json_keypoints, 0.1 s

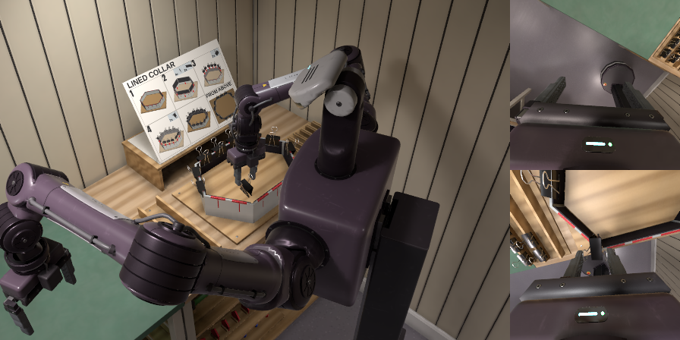R 410 -344 185, 3 5 -100, -53 -85 -6, 44. L 470 393 467, 0 0 -100, 0 -100 0, 110. Base. Camera -115 766 1313, 30 -68 -67, -91 -41 0
{"right": {"points": [406.7, -349.9, 304.4, 426.6, -316.9, 186.3, 392.7, -371.1, 182.8]}, "left": {"points": [470.7, 393.4, 587.4, 470.4, 328.3, 467.4, 470.5, 458.3, 467.3]}, "base": [0.0, 0.0, 0.000]}

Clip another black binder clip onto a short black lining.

{"right": {"points": [398.3, -403.7, 301.6, 406.6, -392.0, 180.5, 380.8, -426.2, 183.1]}, "left": {"points": [470.7, 393.6, 587.3, 470.4, 328.5, 467.4, 470.5, 458.5, 467.2]}}
